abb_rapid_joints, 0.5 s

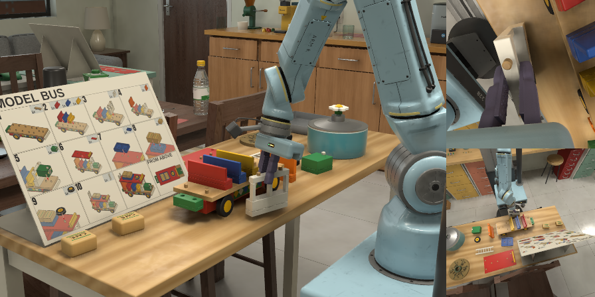R joints -38 13 -43 141 34 40 52, 375 46 89, 7 25 -97, 97 -26 1, 13. Torso joints 433. Camera -273 1010 485, 59 -76 -28, -79 -62 0
MoveAbsJ [-38.0,13.0,-43.0,140.6,33.8,40.3,52.4], vmax, fine, tool0;
g_MoveTo 12.7;
Set_torso [433.0];

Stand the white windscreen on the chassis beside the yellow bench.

MoveAbsJ [-31.9,8.4,-44.0,132.9,10.9,58.1,32.8], vmax, fine, tool0;
g_MoveTo 0.0;
